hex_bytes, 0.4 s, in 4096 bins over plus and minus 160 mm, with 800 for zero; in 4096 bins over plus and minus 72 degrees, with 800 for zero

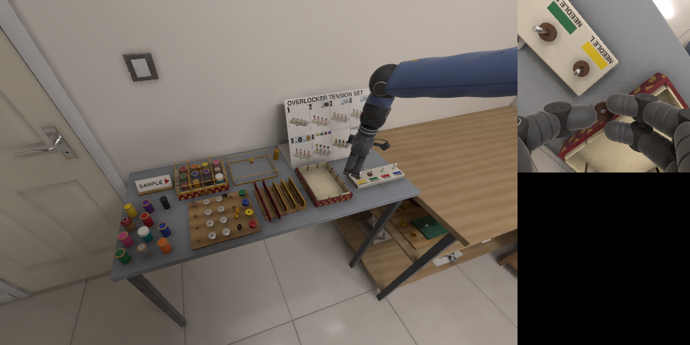R 368 585 627, -1 100 0, -46 -1 -89, 8, tips 0 -19 160, 15 12 161, -15 12 161. Base. Head 4 43. Camera 659, 0 69 73, 100 0 0

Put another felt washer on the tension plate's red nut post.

B4F4D07FF800800800FFF800800800800800800800800800800800800800800
